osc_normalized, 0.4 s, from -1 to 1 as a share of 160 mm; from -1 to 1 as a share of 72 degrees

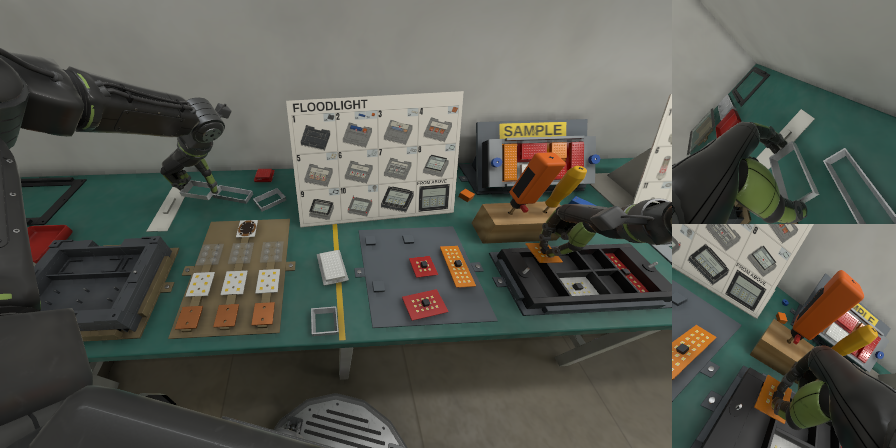R 498 -344 84, -4 4 -100, 97 23 -3, 0, tips 15 36 124, 16 59 125, 7 45 63, -10 43 56, -22 42 51. L 531 476 74, 0 0 -100, 0 -100 0, 74, tips 15 -3 125, 23 -92 126, 6 -92 125, -10 -43 56, -22 -42 51. Base. Head 12 48. Camera 99 16 507, 65 14 -74, 21 -98 0

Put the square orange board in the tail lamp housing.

[0.146, -0.591, -0.018, 0.007, 0.003, 0.020, 1.00, 0.000, 0.000, 0.000, 0.000, 0.000, 0.000, 0.000, 0.000, 0.000, 0.000, 0.000, 0.000, 0.000, 0.000, 0.000, 0.000, 0.000, 0.000, 0.000, 0.000, 0.000, -0.25, 0.000, 0.000, 0.000, 0.000, 0.000, 0.000, 0.000, 0.000, 0.000, 0.000, 0.000, 0.000, 0.000, 0.000, 0.000, 0.000, 0.000, 0.000, 0.000, 0.000]
